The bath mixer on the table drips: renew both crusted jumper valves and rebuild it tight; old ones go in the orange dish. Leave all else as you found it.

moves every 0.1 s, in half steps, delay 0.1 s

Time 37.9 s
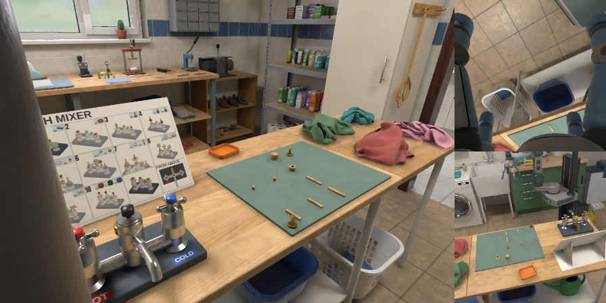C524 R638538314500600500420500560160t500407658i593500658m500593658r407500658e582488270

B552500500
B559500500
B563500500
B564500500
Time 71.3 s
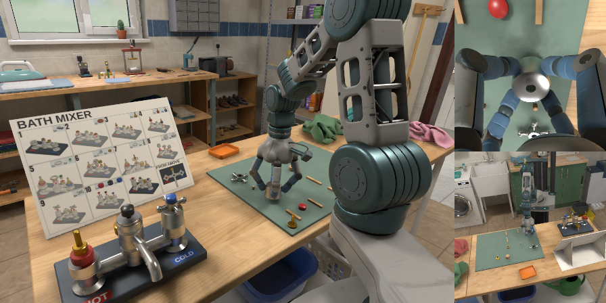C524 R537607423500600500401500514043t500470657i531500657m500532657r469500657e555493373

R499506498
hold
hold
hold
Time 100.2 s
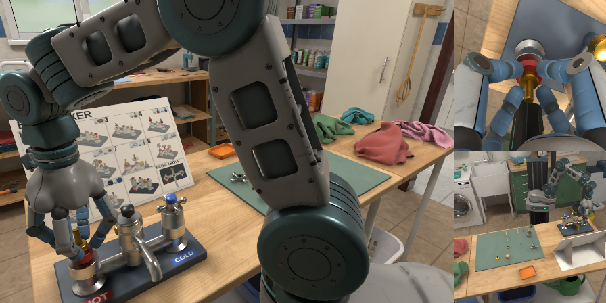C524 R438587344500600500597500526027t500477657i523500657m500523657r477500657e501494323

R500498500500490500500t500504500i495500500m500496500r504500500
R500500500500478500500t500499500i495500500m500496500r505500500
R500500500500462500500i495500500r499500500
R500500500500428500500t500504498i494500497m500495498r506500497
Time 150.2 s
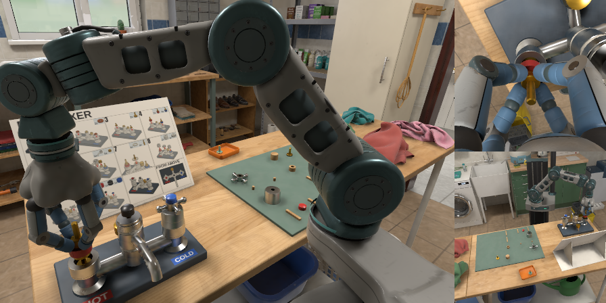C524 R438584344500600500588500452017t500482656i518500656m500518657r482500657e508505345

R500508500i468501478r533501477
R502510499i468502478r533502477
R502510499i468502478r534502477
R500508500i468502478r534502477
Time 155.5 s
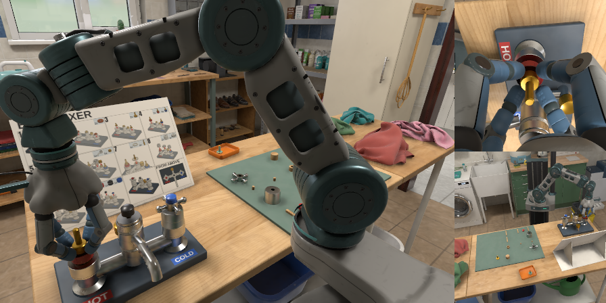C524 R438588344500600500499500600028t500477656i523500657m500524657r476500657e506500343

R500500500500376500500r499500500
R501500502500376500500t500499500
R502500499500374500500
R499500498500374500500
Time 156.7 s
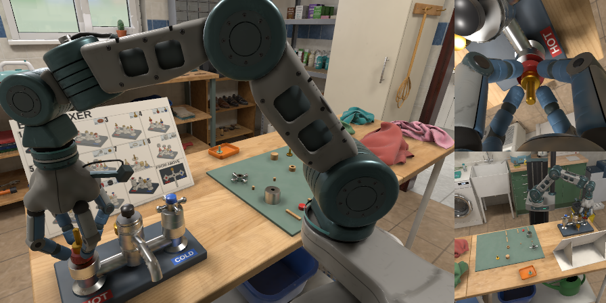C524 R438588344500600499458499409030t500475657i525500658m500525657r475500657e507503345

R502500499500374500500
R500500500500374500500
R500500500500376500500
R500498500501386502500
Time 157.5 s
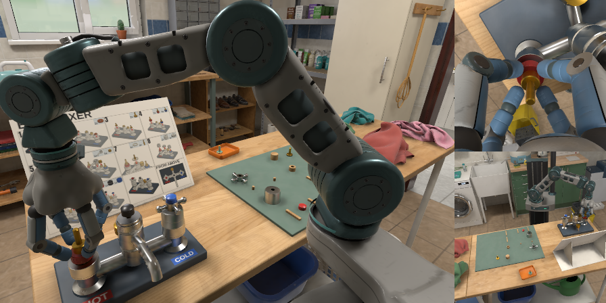C524 R438588344500600500586500449030t500475657i525500658m500525657r475500657e508505345

hold
R500500500500504500500t500504500i495500500m500495500r505500500
R500500500500506500500
R500500500500508500500t500504500i495500500m500495500
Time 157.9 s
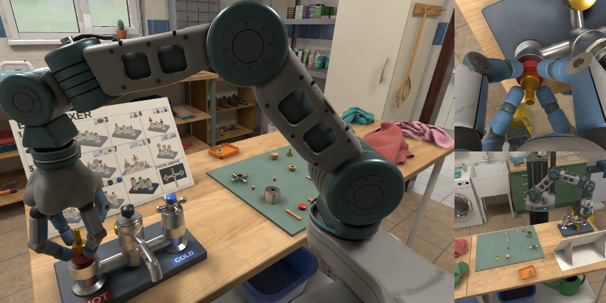C524 R438588344500600500588500452029t500476657i524500658m500524658r476500657e508505345

R500500500500510500500t500504500i495500500m500495500r505500500
R500500500500520500500t500504500i495500500m500499500r500500499
R500500500500538500500t500500501i499500499m500498499r501500499
R500500500500572500500t500507496i486500493m500485493r514500493
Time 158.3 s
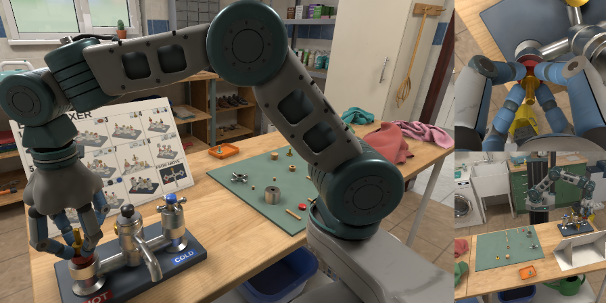C524 R438588344500600500583500444021t500480658i520500658m500520658r480500658e508505345

R500500500500604500500t500516491i474500484m500472484r527500485
R500500500500620500500t500522486i466500477m500464476r535500478e500502500
R500498500500624500500
R500498500500626500500m500466477
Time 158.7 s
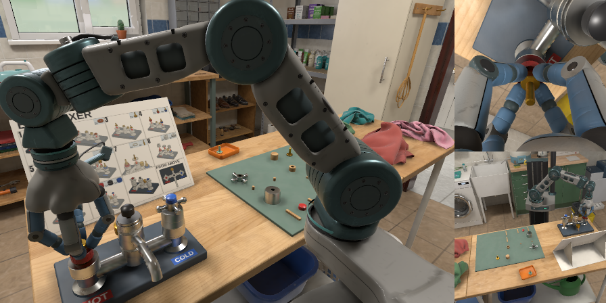C524 R438588344500600500532500405017t500482656i518500657m500518657r481500657e508504345

R500498500500626500500t500520488
R500498500500624500500
R500498500500624500500
R498498501500624500500
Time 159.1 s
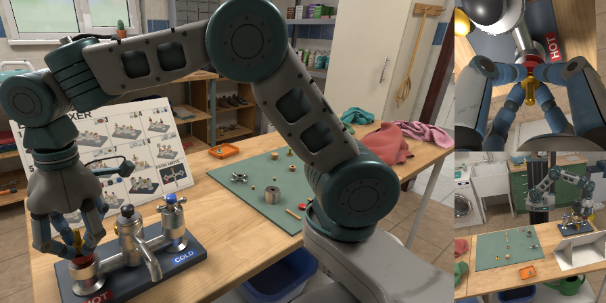C524 R438588344500600500437500422017t500482656i518500657m500518657r482500657e507503344

R498498501500624500500
R498498501500626500500
R498498501500626500500
R498498501500624500500e497500500
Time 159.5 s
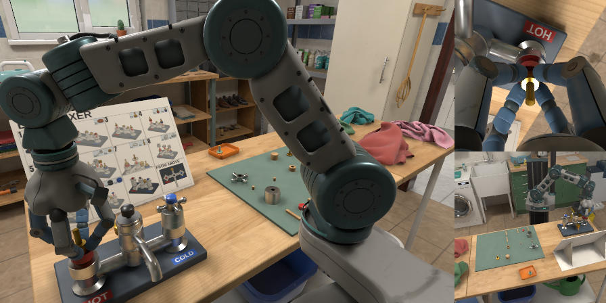C524 R438588344500600500400500500017t500482656i518500657m500518657r482500657e507502343

R498498501500624500500
R500498503500624500500
R500498503500626500500
R501498502498626501500
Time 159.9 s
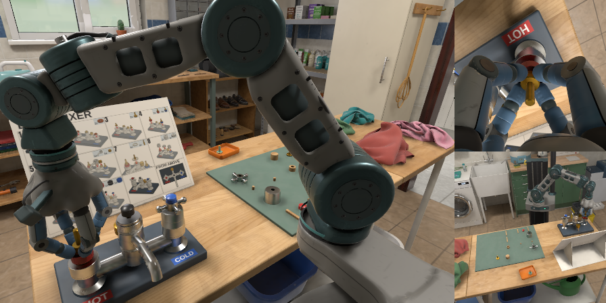C524 R438588344500600500429500570017t500482656i518500657m500518657r482500657e506502343

R501498502498624501500
R501498502500624500500
R500498500500624500500
R501498502500624500500e500498500
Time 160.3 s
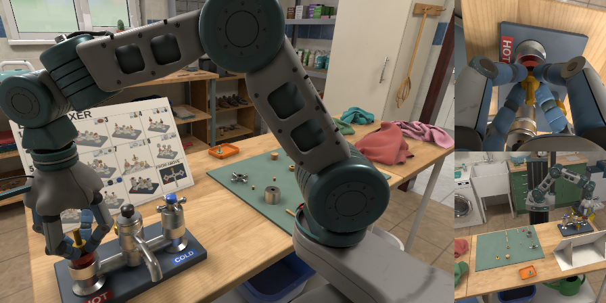C524 R438588344500600500521500598017t500482656i518500657m500518657r482500657e506500342

R501498502500622500500
R501498502500606500500
R500498500500584500500
R500498500500550500500
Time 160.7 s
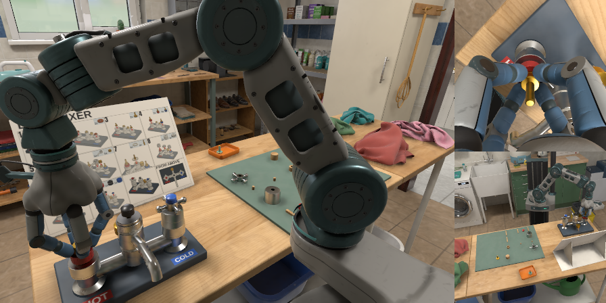C524 R438588344500600500581500559017t500482656i518500657m500518657r482500657e506500342

hold
hold
hold
hold
hold
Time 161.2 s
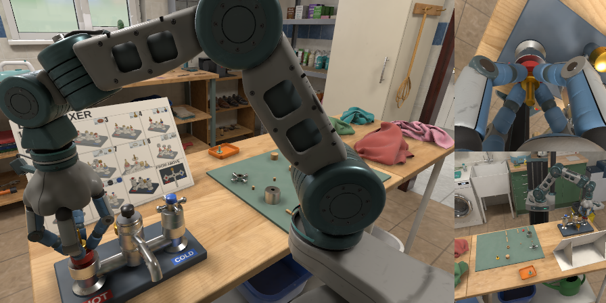C524 R438588344501600500592500540017t500482656i518500657m500518657r482500657e505499342

R500496500
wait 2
R500496500501498502500t500510495i482500491m500482490r517500491
R500496500501494502500t500499500i501500500m500499500r500500499
R500496500500482500500t500498500i502500500m500502500r498500500
R500496500500464500500t500496500i504500500m500504500r496500500
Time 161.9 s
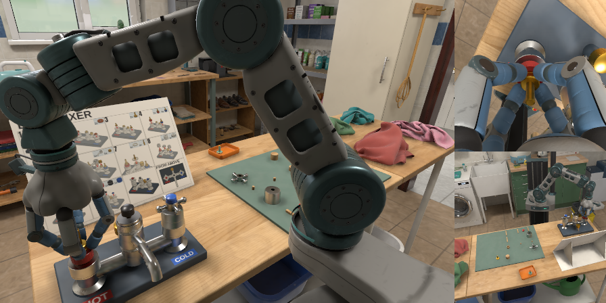C524 R438588344500600500589500545021t500480657i520500658m500520658r480500657e506499341

R501498502500428500500
R503500500500396500500
R502500499500378500500
R502500499500374500500t500499500i503500500m500502500r499500500
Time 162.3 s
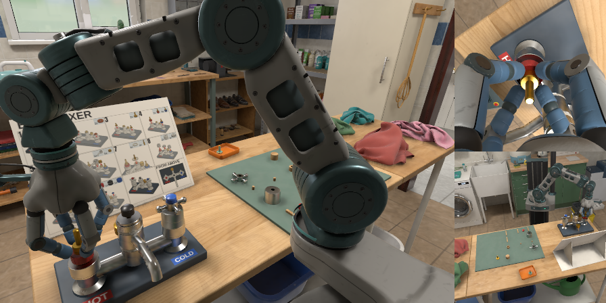C524 R438588344500600500543500590026t500477656i522500657m500523658r477500657e506500342

R500500500499374498500t500498501m500502500
R501500502499374498500r498500501
R500500500500374500500e504512507
R500500500500376500500
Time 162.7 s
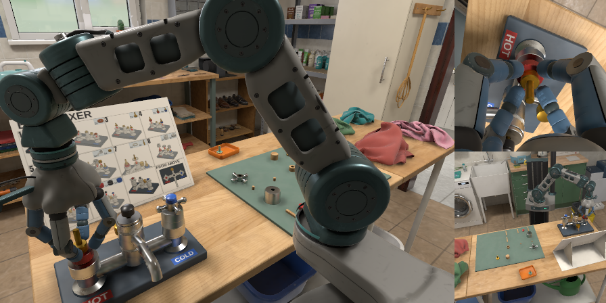C524 R438588344500600500456500590030t500476657i525500657m500525658r476500657e507501343

R500500500500376500500t500499500
R500500500500374500500
R500500500500374500500
R503500500500376500500
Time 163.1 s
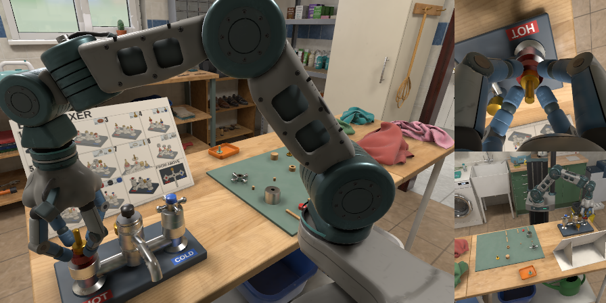C524 R438588344500600500405500532031t500475657i525500657m500525658r475500658e507502344

R500500500500376500500
R500500500500374500500
R500500500500374500500
R500500500500376500500
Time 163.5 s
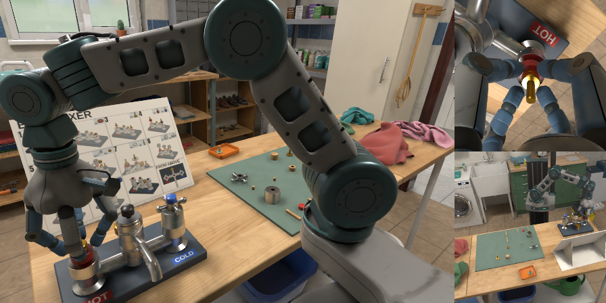C524 R438588344500600500416500446031t500475657i525500657m500525658r475500658e507503344

R500500500500376500500
R500500500500374500500
R500500500501374502500
R502500499501374502500
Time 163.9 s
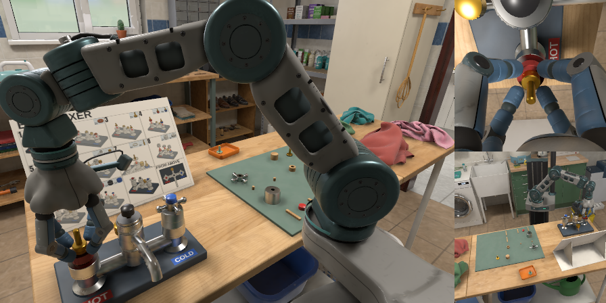C524 R438588344500600500501500400031t500475657i525500657m500525658r475500658e507504345

R502498499500376500500e504512505
R500500500500378500500
R501500502500394500500
R500500500500416500500
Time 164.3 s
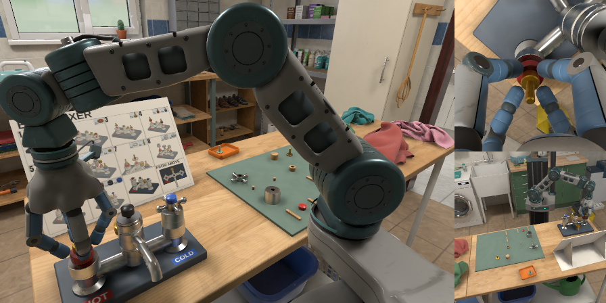C524 R438588344500600500570500428031t500475657i525500657m500525658r475500658e508505345

R499500498500452500500
R500500500500482500500
hold
hold
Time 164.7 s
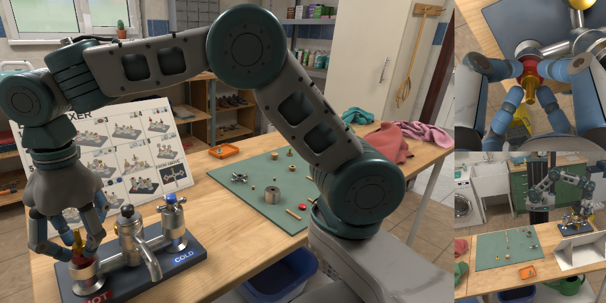C524 R438588344500600500588500452031t500475657i525500657m500525658r475500658e508506345

hold
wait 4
R500500500500502500500t500505500i495500500m500495500r506500500
R500500500500504500500
R500500500500506500500t500505500m500495500
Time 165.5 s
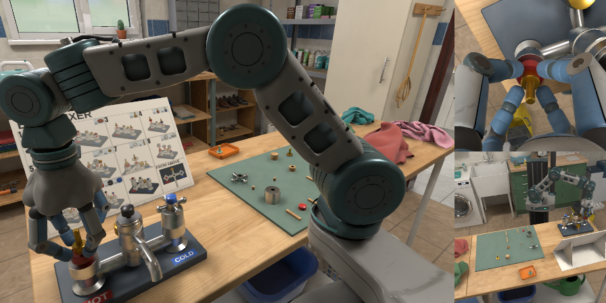C524 R438588344500600500587500451027t500477657i523500657m500523658r477500658e508506345

R501500502500510500500t500505500i495500500m500495500r506500500
R501500502500522500500t500503500i499500500m500499500r501500500
R500502500500538500500t500508496i487500494m500487493r514500493
R500502500500572500500t500516490i475500485m500474484r527500483
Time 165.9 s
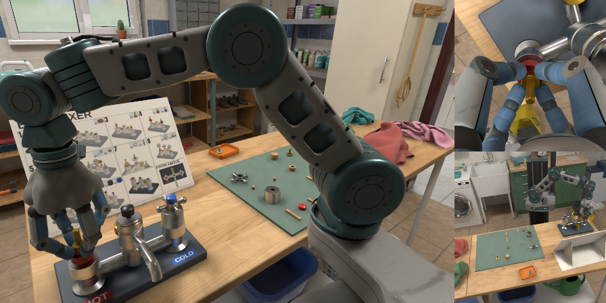C524 R438588344500600500581500441021t500480658i520500658m500520658r480500659e508505345

R500500500500604500500t500522486i466500477m500465476r536500475
R500498500500620500500m500467478r534500477
R500498500500624500500i468500478
R500498500500624500500
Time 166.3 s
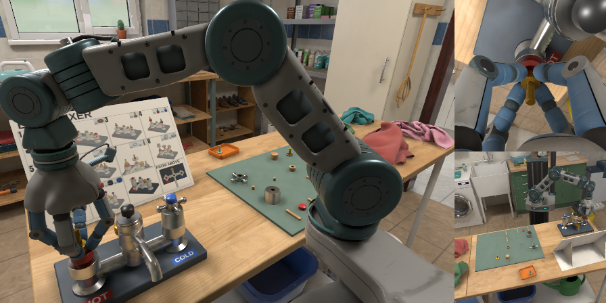C524 R438588344500600500510500401017t500482656i518500657m500518657r482500657e507504345

R500498500500624500500
R500498500500624500500
R500498500502626499500
R500498500500626500500e497502500
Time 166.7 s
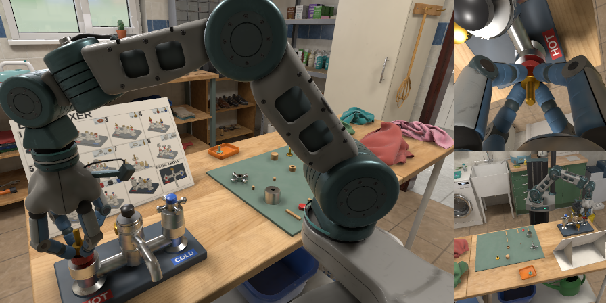C524 R438588344500600500429500430017t500482656i518500657m500518657r482500657e507503344

R500498500500624500500
R500498500500624500500
R500498500500624500500
R500498500500624500500
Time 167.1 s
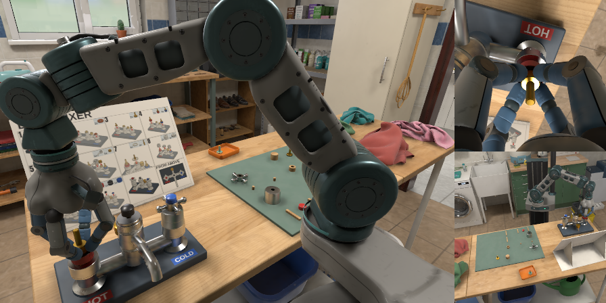C524 R438588344500600500400500500017t500482656i518500657m500518657r482500657e507503344

R500498500500624500500
R500498500500626500500
R500498500500626500500
R500498500500624500500
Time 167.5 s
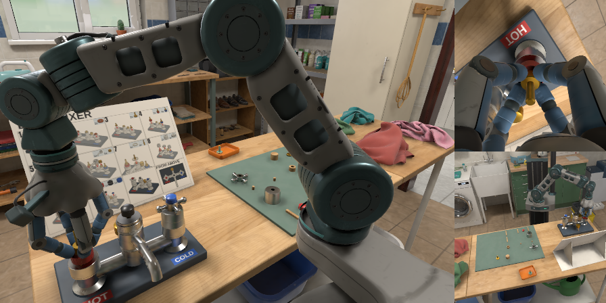C524 R438588344500600500447500585017t500482656i518500657m500518657r482500657e506501343

R500498500500624500500
R500498500500624500500
R500498500500624500500e501500502
R500498500501624502500
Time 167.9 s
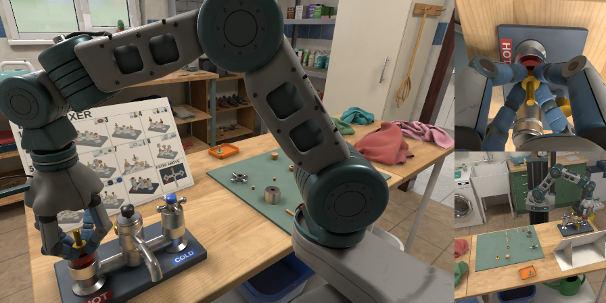C524 R438588344501600500532500595017t500482656i518500657m500518657r482500657e506500342

R501498502501622502500
R501498502500608500500
R501498502500584500500
R501498502500548500500
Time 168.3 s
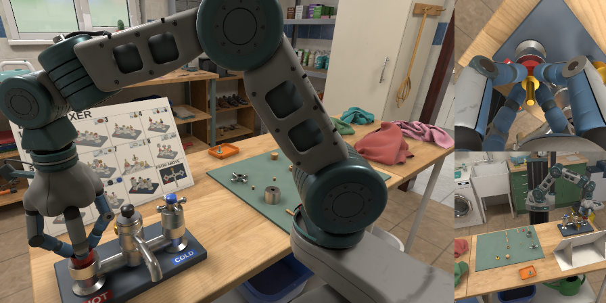C524 R438588344500600500588500547017t500482656i518500657m500518657r482500657e506499342

R500498500500518500500
hold
hold
hold
hold
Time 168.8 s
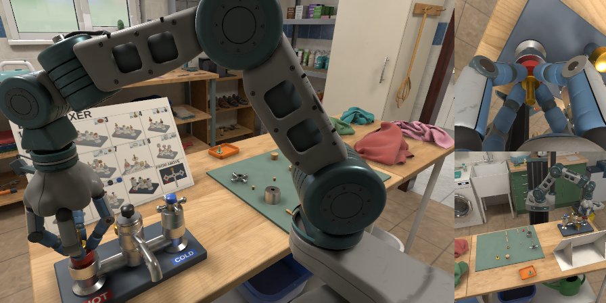C524 R438588344500600500592500540017t500482656i518500657m500518657r482500657e506499342

hold
R501496502
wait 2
Rt500511495i483500491m500482491r518500490
R501496502500494500500t500501500i501500500m500501500r501500500
R500496500500482500500t500498500i502500500m500502500r498500500
R500498500500464500500t500496500i504500500m500504500r496500500
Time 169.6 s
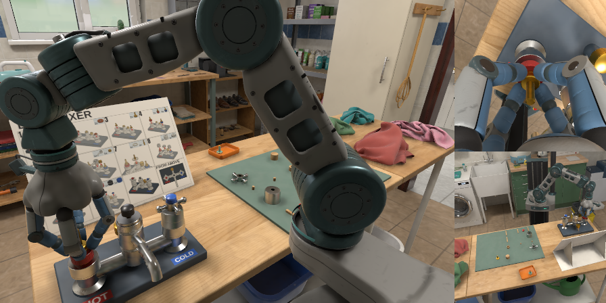C524 R438588344500600500589500545021t500480657i520500657m500520658r480500658e506499342

R501498502500428500500
R501500502500394500500
R502500499500378500500
R502500499500376500500t500499500i502500500m500502500r498500500
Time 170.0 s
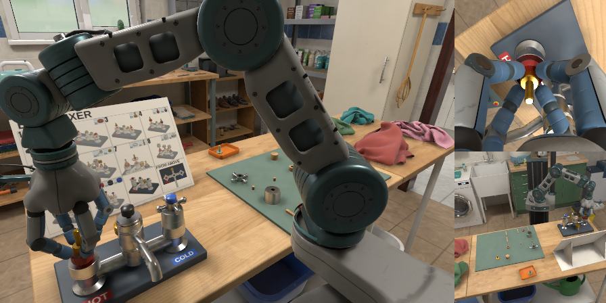C524 R438588344500600500553500585026t500478657i523500657m500523657r478500658e506500342

R500500500500374500500t500498500
R500500500500374500500m500502500r498500500
R500500500500374500500t500498501
R500500500500376500500
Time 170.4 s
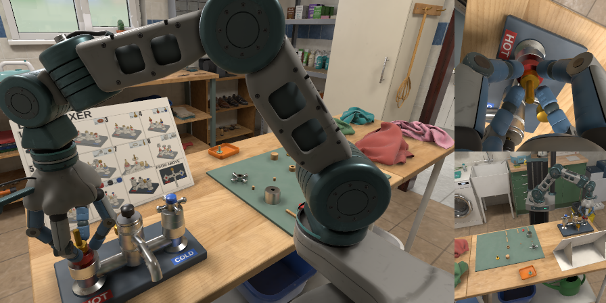C524 R438588344500600500456500590030t500476657i524500657m500524657r476500658e506501343

R500500500500376500500i501500501e504512507
R500500500500374500500
R503500500499374498500
R502500499499374498500
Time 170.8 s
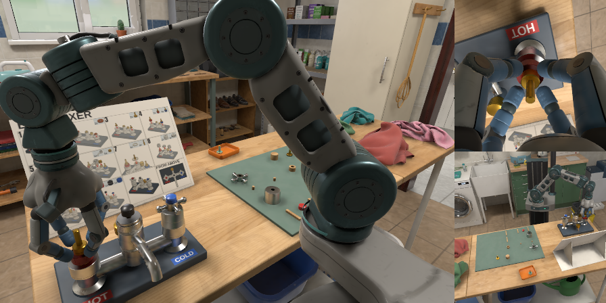C524 R438588344500600500405500532031t500475658i525500658m500525657r475500658e507502344

R500500500500376500500
R500500500500376500500
R500500500500374500500
R500500500500374500500
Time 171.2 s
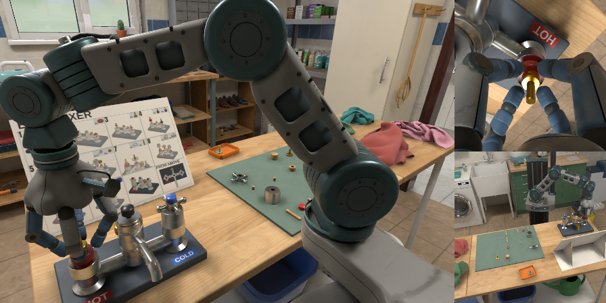C524 R438588344500600500416500446031t500475658i525500658m500525657r475500658e507503344

R500498500501376502500
R500498500501376502500
R500500500500374500500
R500502500500374500500
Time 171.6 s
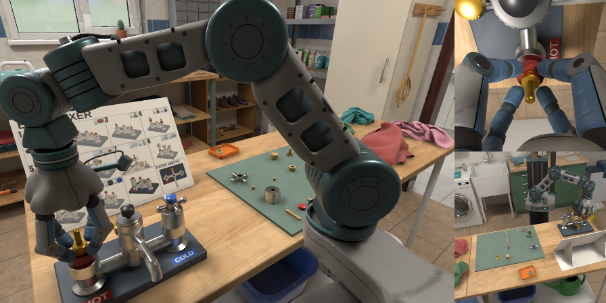C524 R438588344500600500501500400031t500475658i525500658m500525657r475500658e507504345

R500500500500374500500
R500498500500378500500e503510503
R500500500500394500500
R501500502500416500500
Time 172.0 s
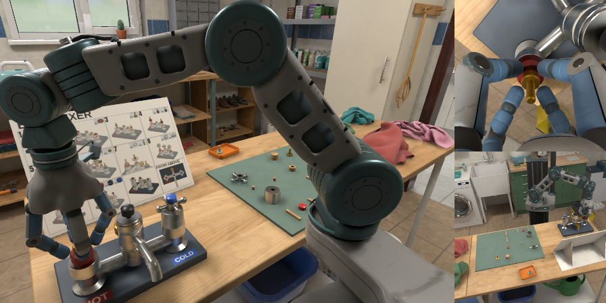C524 R438588344500600500575500434031t500475658i525500658m500525657r475500658e507505345

R500500500500452500500
R500500500500482500500
hold
hold
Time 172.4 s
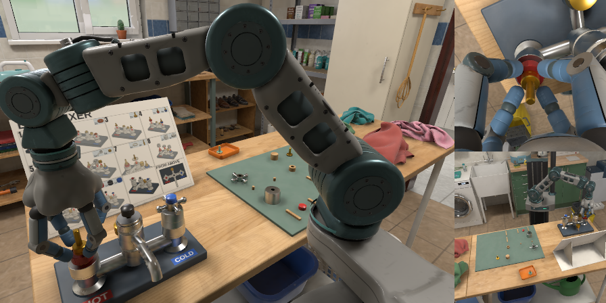C524 R438588344500600500588500452031t500475658i525500658m500525657r475500658e507506345

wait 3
R502502499
hold
R500500500
hold
hold
R500500500500502500500t500506500i494500500m500496500r505500500
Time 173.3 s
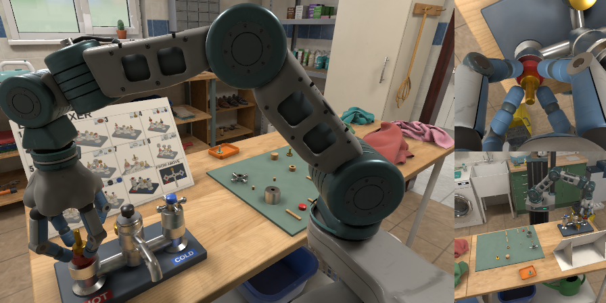C524 R438588344500600500588500452031t500475658i525500658m500525657r475500658e507506345

R500500500500504500500
R500500500500506500500t500506500i494500500m500496501r505500500
R500500500500510500500t500506500i494500500m500496501r506500500
R502500499500522500500t500501499i499500499m500495500r501500499
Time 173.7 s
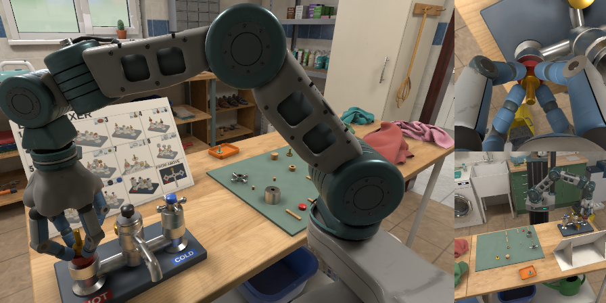C524 R438588344500600500586500448022t500481658i520500658m500521658r480500658e507505345

R502500499500538500500t500505498i492500497m500493497r507500497
R503500500500572500500t500514492i479500488m500480489r520500489
R501500502500604500500t500522487i467500479m500470480r531500480
R500500500500620500500t500524485i465500476m500467477r534500477
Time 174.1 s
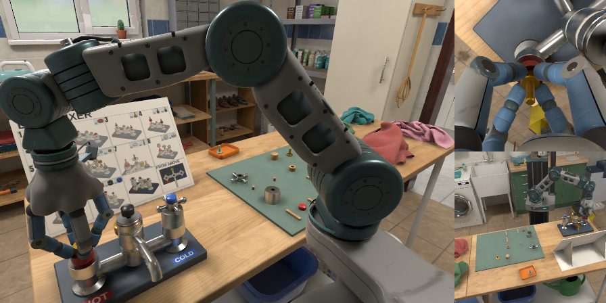C524 R438588344500600500552500414018t500482657i518500657m500518657r481500657e508505345

R500498500500624500500t500523486i466500477m500468478
R500498500500626500500
R500498500500626500500e500500500
R500498500500624500500
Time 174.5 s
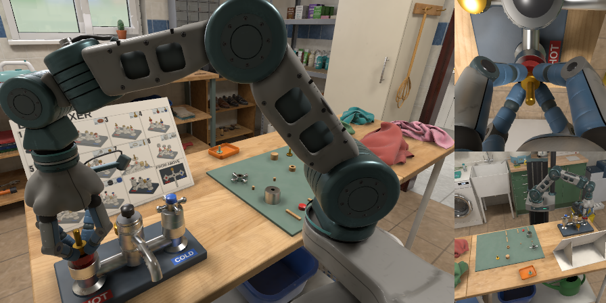C524 R438588344500600500466500406017t500482657i518500657m500518657r482500657e507504345

R500498500500624500500
R500498500500624500500
R500498500500624500500
R500498500500624500500
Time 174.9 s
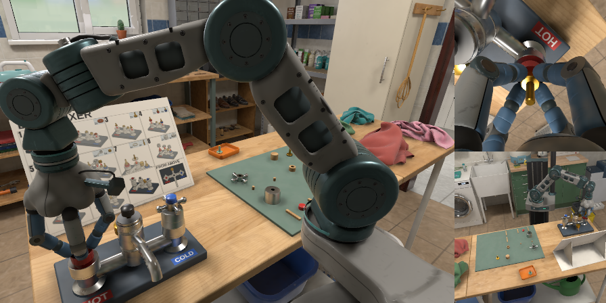C524 R438589344500600500406500467017t500482657i518500657m500518657r482500657e507503344

R500498500500626500500
R500498500500626500500
R500498500500624500500
R501498502500624500500e501500502
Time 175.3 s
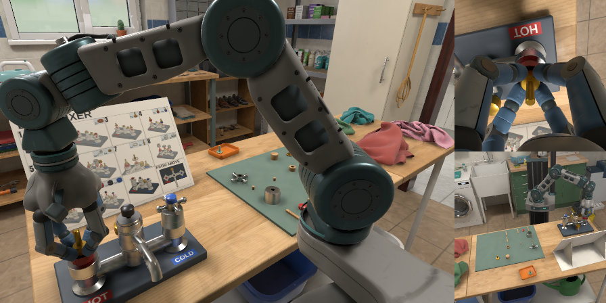C524 R438589344500600500410500543017t500482657i518500657m500518657r482500657e507502343

R501498502500624500500
R501498502500624500500
R500498500500626500500
R500498500500626500500
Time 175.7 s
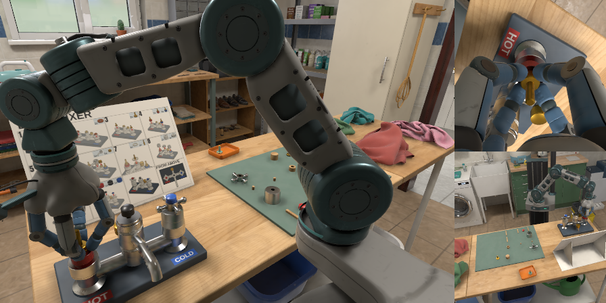C524 R438589344500600500477500597017t500482657i518500657m500518657r482500657e506501343

R501498502500624500500
R501498502500624500500
R500498500500622500500
R500498500500606500500
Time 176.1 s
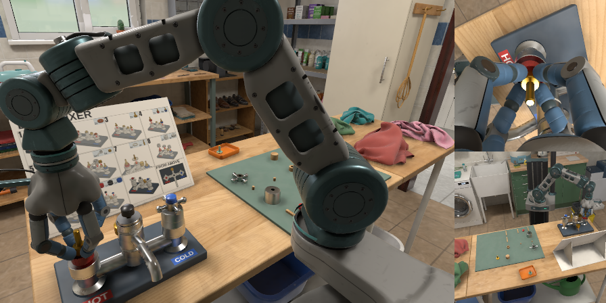C524 R438589344500600500561500579017t500482657i518500657m500518657r482500657e506500342

R500498500500584500500
R500498500500548500500i466499477r533499478
R500498500500518500500
Ri466499477r533499478
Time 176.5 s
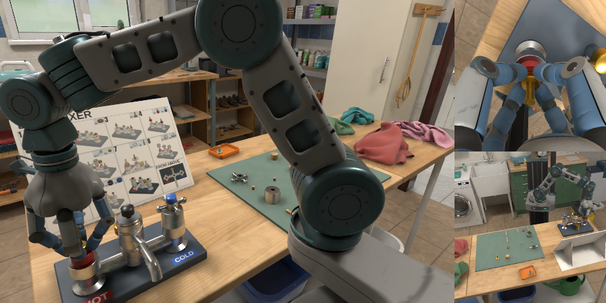C524 R438589344500600500592500540017t500482657i518500657m500518657r482500657e505499341

Ri466499477r533499478
Ri466499477r533499478
Ri466499477r533499478
Ri466498477r533498478
Ri466498477m500468477r533498478
R500496500i466498477r533498478
Ri466498477r533498478
Ri466498477r533498478
Ri466498477r533498478
Ri466498477r533498478
Rt500512494i482499490m500482490r518499490
R500496500500498500500t500499500i501500500m500500501r501500500
R500496500500488500500t500498500i502500500m500502500r498500500
R500498500500474500500t500496500i504500500m500504500r496500500
R500498500500446500500t500495500i505500500m500505499r495500500e504508507
